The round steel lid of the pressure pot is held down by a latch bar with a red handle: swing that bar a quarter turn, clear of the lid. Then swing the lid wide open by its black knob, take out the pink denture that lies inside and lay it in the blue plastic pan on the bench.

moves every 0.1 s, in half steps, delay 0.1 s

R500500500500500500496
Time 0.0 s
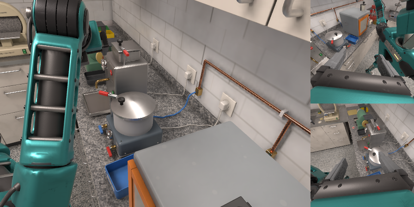C537 R458552368481559579594488532094e463578280 L355568410574545450439512422094e277606434

R500502503500502500500
R499506507499506502493
R499512514497514503500
R500520523496520505496
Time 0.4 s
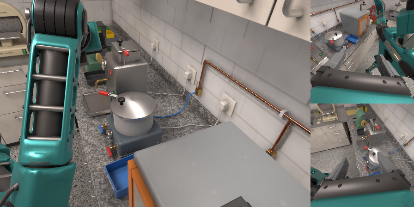C537 R458553369483559579595489528087e462578280 L355568410574545450439512422094e277606434

R499526530495526509500
R498530534495532509497
R497532536495534509500
R497534536494534511496
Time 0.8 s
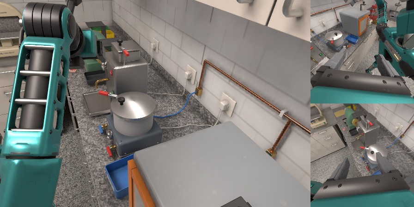C537 R458559376497562579600495507080e459575277 L355568410574545449439512422094e277606434

R498534537492534509500
R498534537494536508497
R497534536495536509500
R496532533495534509496
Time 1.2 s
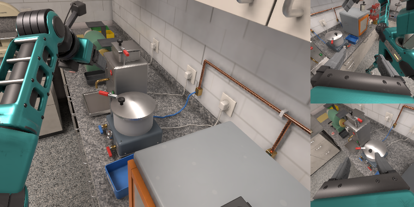C537 R457567384513566574598502480073e453564277 L355568410574545449439512422094e277606434

R498532534494534511500e474440525
R497534536494534511497e491450539
R497534536495534509500e502458548
R496534533495534509496e506462553
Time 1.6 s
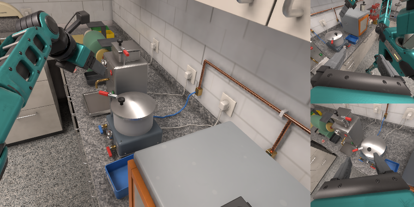C537 R457575392527571565589508455066e448551283 L355568410574545450439512422094e277606434

R496534533494534511500e506464559
R495534535494534511496e505466566
R495534535495536509500e506470569
R496532533495536509496e506474572
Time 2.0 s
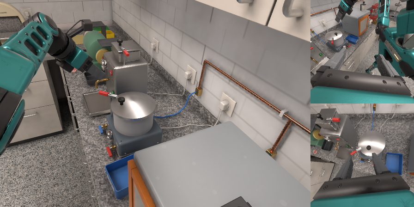C537 R456582400537576553573511433058e449542296 L355568410574545450439512422094e277606434

R495532532494534511500e508478576
R495534532494534511497e508484579
R494534533495534509500e508492582
R494534533495534509497e508498582
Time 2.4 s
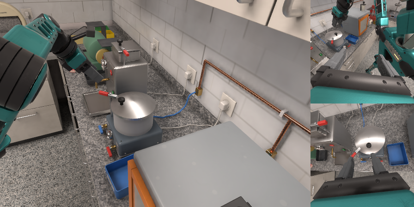C537 R455590407544581538551512415051e450537313 L355568410574545450439512422094e277606434

R494534533494534511500e508506582
R495534532494536511496e508512582
R492534532495536509500e508518579
R492534532495534509496e508522576
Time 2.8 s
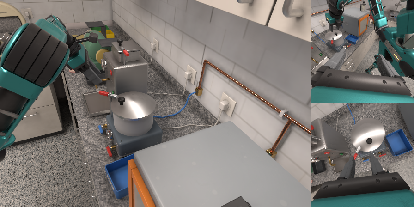C537 R453598415546587520522511403044e452539336 L355568410574545450439512422094e277606434

R492534532494534511500e509528574
R492534532494534511497e508534573
R491534534492534509500e509544572
R489534532494534508495e516558572
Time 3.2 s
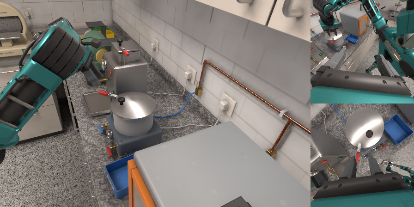C537 R451605422543590505498507400037e454544349 L355568410574545450439512422094e277606434

R492534532495532509500e521570566
R494536529495530509496e519576559
R498540522497524507500e513566544
R504544514497516503500e509546528
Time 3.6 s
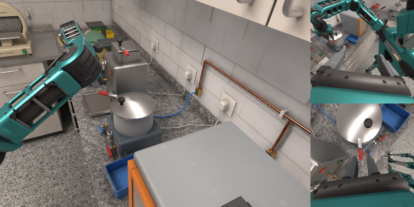C537 R449613428536593491474501404028e457559364 L355568410574545450439512422094e277606434

R509544505499510502500e506524512
R511540499e504504498
R510532498e504500495
R507520498e503500497
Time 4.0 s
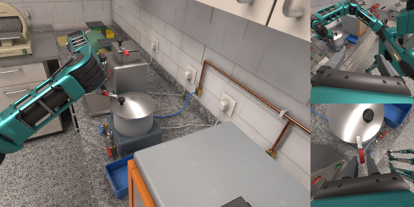C537 R452623429534593488467500405028e459565367 L355568410574545449439512422094e277606434

R504512498e503502497
hold
hold
R500500500500500500483
hold
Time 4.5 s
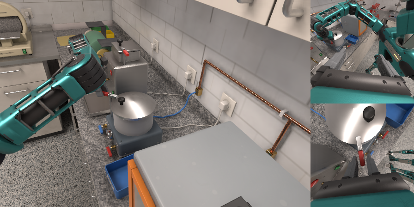C537 R452624429534593488468500405028e459565367 L355568410574545449439512422094e277606434

hold
hold
hold
hold
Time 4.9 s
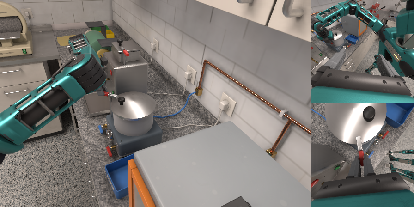C537 R452624429534593488468500405014e459565367 L355568410574545449439512422094e277606434

hold
R500500500500502500497
hold
R500500500500500500500
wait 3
R500500497500494500500
R499500494500486500500
R498500493500476500500
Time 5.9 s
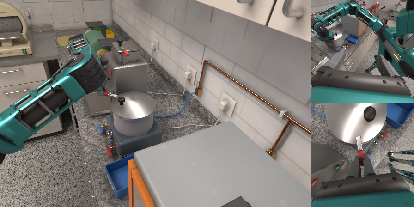C537 R452624429534593489471500404014e459565367 L355568410574545449439512422094e277606434

R499500492500468500500
R500500490500464500500
R500500490500462500500e520504472
R500500490500462500500e521506471
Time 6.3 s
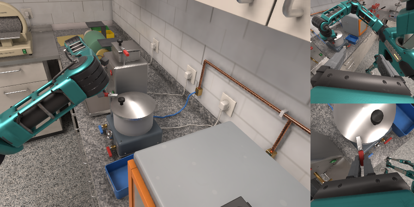C537 R452624427536593498495500400014e462565362 L355568410574545449439512422094e277606434

R503500490500462500500
R503500490500462500500e514492467
R503500490500464500500e511490468
R505500491499464502500
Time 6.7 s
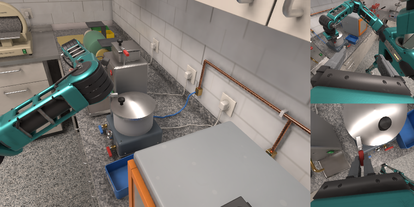C537 R452624425535593509524500403014e466565355 L355568410574545449439512422094e277606434

R505500491499462502500
R505500491500462500500
R506500492500462500500
R508500491500462500500e511498465
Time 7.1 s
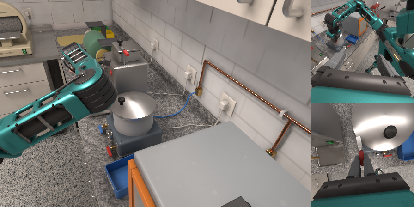C537 R453624422531593518551500414014e469565348 L355568410574545449439512422094e277606434

R509500492500462500500
R508500493500464500500
R508500493500464500500
R509500495500462500500
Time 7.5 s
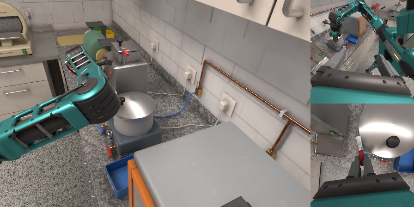C537 R454624420524593526574500432014e472567340 L355568410574545449439512422094e277606434

R509500495500462500500
R511500496500464500500
R511500496500464500500
R508500496500474500500
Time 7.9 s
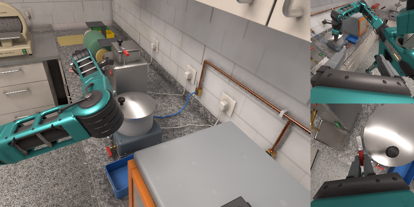C537 R457624419514593533592500460014e475571332 L355568410574545449439512422094e277606434

R506500499500484500500
hold
hold
hold
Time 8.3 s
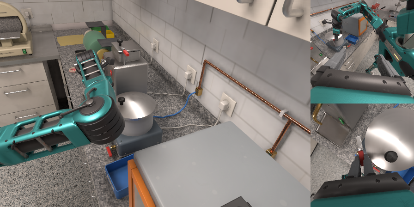C537 R457624419512593533594500467014e476572331 L355568410574545449439512422094e277606434

R502500501500500500510
R502500501500500500508
hold
R500500500
R498496499500500500509
R498490499e501506498
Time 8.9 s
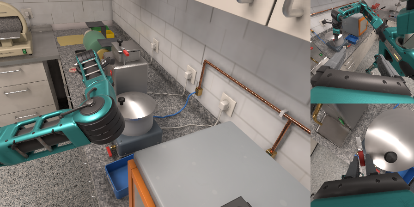C537 R457624419512593534594500467022e476572331 L355568410574545449439512422094e277606434

R504482498501504498522
R508472496504510498500
R515462491505516497514
R525460485505522497500
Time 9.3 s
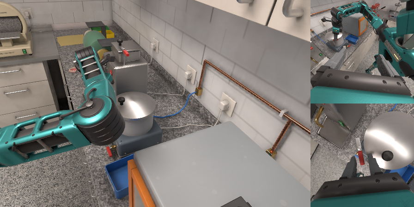C537 R458620418514593535593500463041e476572330 L355568410574545449439512422094e277606435

R538470479507528495500
R547484474509530495500
R547500477509528495495
R544516484507524495500
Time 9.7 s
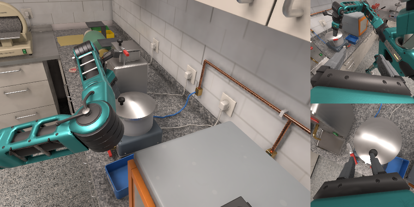C537 R467614413525590537583500444046e476574323 L355568410574545449439512422094e277606434

R534526496505518497500
R523530506504512498500
R516528508501508498500
R509520508501504498500
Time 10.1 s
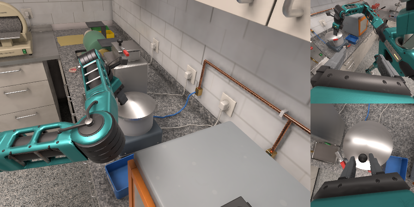C537 R474619413531588536575500434041e477576322 L355568410574545449439512422094e277606435

R503510505501502498500
hold
R500500500
R500500500500500500481
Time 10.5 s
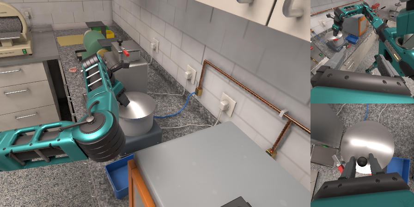C537 R475621414533587536574500432041e477576323 L355568410574545449439512422094e277606435

hold
hold
hold
hold
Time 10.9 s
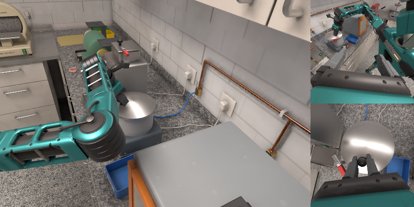C537 R475621414533587536574500432027e477576323 L355568410574545449439512422094e277606434

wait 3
R502494501502500501500
R504484501503500503500
R512464507508500506500
R520446511514502509500e502506491
R530436517515504510500
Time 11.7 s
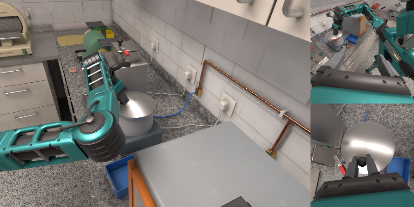C537 R476617414530588538573505432027e477576322 L355568410574545449439512422094e277606434

R538434520517504511500
R545436524517506511500
R551442526517508511500
R557448528514510511500
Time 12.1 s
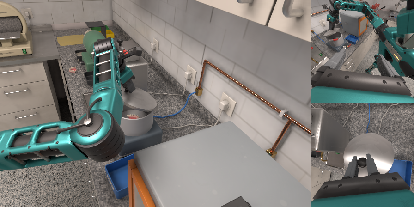C537 R484605419524586545569518430027e476574323 L355568410574545450439512422094e277606434

R561452529511512512500
R564462532511512512500
R567468531511514512500
R570476534508516512500
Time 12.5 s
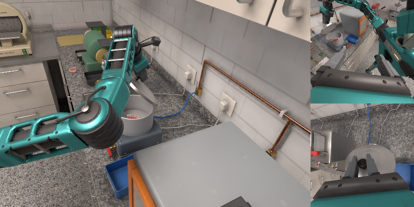C537 R494597424520586548562527426027e475571328 L355568410574545450439512422094e277606434

R573484534506516512500e490492556
R572494532504518511500
R572500532501518511500
R563504528501516508500
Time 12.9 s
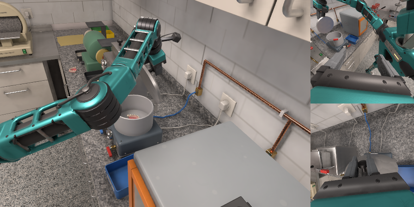C537 R508593431516586548550535421027e473568340 L355568410574545450439512422094e277606434

R549506522501512506505
R534506515502508504500
R522504510502506501500
hold
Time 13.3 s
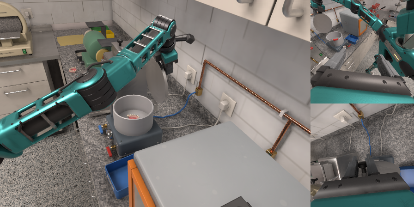C537 R518595435515588545541536416027e468568354 L355568410574545450439512422094e277606434

R507498503503502500500
R506498502
hold
hold
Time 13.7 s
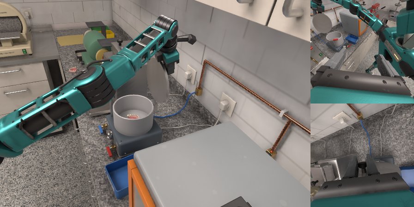C537 R519595436515588544540536416027e467569357 L355568410574545449439512422094e277606434

hold
R500500500500500500500
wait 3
R500500500500500500513
hold
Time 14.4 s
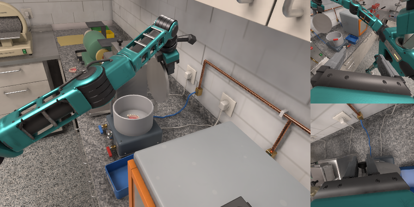C537 R519595436515588544540536416027e467569357 L355568410574545449439512422094e277606434

hold
hold
hold
hold
R501498498501500498505
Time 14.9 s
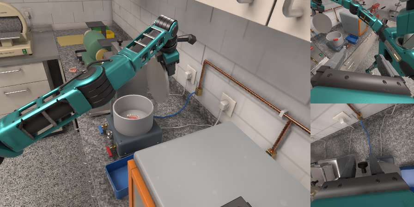C537 R519595436515588544540536416040e467569357 L355568410574545449439512422094e277606434

R503490497503502497500
R502480491505504494506
R497468485506504489500
R492456478506504487511
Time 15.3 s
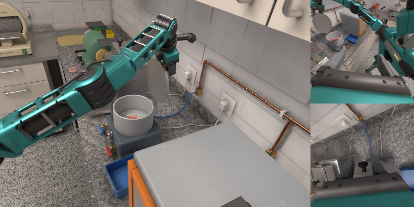C537 R520592434519587546540536416051e469566350 L355568410574545449439512422094e277606434

R487444471507506482500
R480440468505508478516
R467446468500508477500
R453462469497506482508e501488454
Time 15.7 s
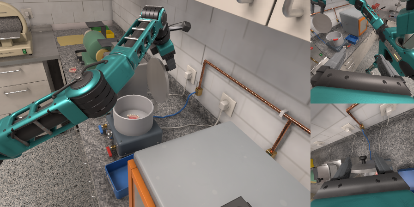C537 R516580428534581548541534415075e470561337 L355568410574545449439512422094e277606434

R440484469490502487500e502494463
R433508471486500491500e501496473
R429534476484500500500
R433556481482498506500
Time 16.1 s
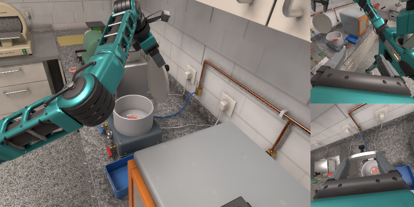C537 R504577422542580543542525413079e471561331 L355568410574545449439512422094e277606434

R440574482481496510500
R444586483481498513500
R446590484481498513500
R450588485481498513500e511522506
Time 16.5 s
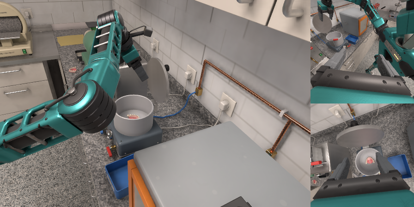C537 R490592418537587533542516411079e472563329 L355568410574545449439512422094e277606434

R454588486483498515500
R462590490483496515500
R477590494481496513500
R491586498483498512500
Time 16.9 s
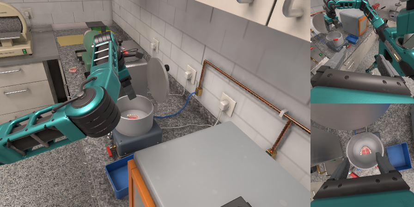C537 R480612415527594521543508410079e474567331 L355568410574545449439512422094e277606434

R505574504486498511500
R512558504490498510500e503518525
R510540503492498507500e503516518
R506524502
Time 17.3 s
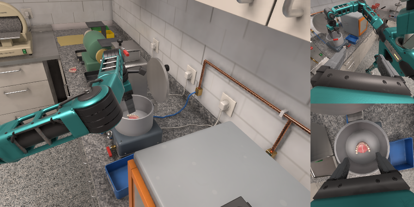C537 R480629415519598510544501410079e474570336 L355568410574545450439512422094e277606434

R503508503499500502500
hold
hold
R502508501
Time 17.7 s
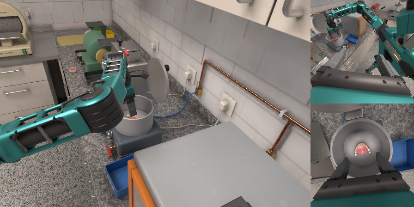C537 R481632416517598508544500410079e474571338 L355568410574545449439512422094e277606434

R503516503
R506528502501500498500
R507540503
R507548503501500498500e497500513
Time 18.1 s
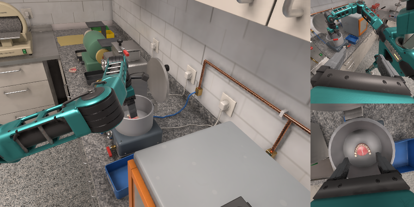C537 R482637416518598509544500410079e475572339 L355568410574545449439512422094e277606434

R509550505e493492518
R509542505e493492518
R507532503
R504520501
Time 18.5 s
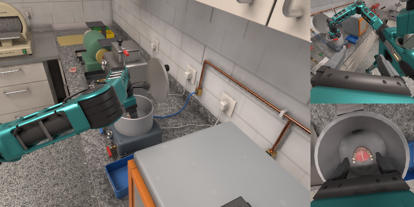C537 R484647417518598509544500410079e473571342 L355568410574545449439512422094e277606434

R502512501
R500506500
hold
hold
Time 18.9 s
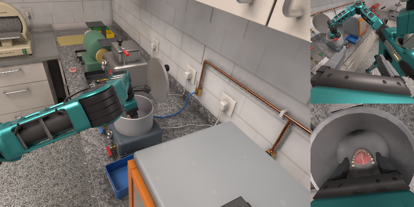C537 R484649418518598509544500410079e473572343 L355568410574545449439512422094e277606434

R500498500498500499482
hold
hold
hold
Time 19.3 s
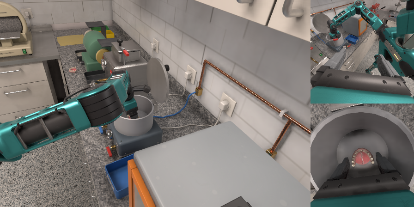C537 R484649418519598509544499410079e473572343 L355568410574545449439512422094e277606434

hold
hold
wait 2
R500494500
R500484500501500498500
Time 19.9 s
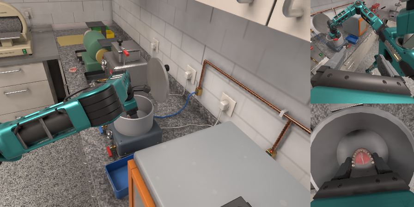C537 R484649417519598509544499410064e473572343 L355568410574545449439512422094e277606434

R497466500503500497500
R494448498504500495500
R491428495503500493500
R489416491503500490500
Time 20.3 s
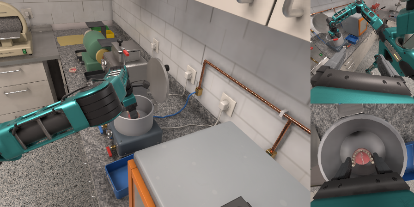C537 R484640417522597511544500410064e472567339 L355568410574545449439512422094e277606434

R490418484504500488500e498480465
R493426471506500489500
R499446450505498491500
R503464433503498493500
